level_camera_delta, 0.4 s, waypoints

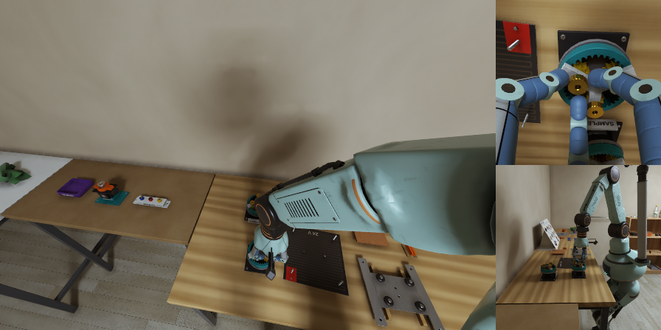R 62 573 222, 0 100 1, -81 0 59, 23, tips 0 -19 147, 17 10 147, -17 10 147. Base. Camera 669, 0 68 74, 100 0 0

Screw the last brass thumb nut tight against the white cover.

R500500500499394500500t500501500i500500500m500500500
